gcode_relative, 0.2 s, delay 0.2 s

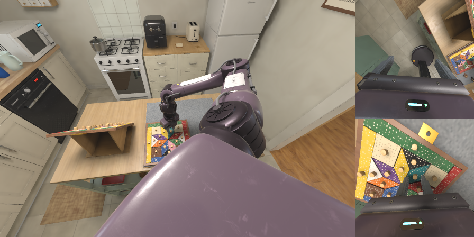R 362 -389 64, 0 1 -100, -29 -96 -1, 32. L 511 222 452, 0 0 -100, 0 -100 0, 110. Base. Head -57 52. Camera 97 -65 717, 33 -51 -79, -84 -54 0

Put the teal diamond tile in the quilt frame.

T1 G91 G1 X6.9 Y7.2 Z36.9 A-0.3 B0.2 C-6.7 S71.7
T2 G91 G1 X-0.3 Y0.1 Z0.1
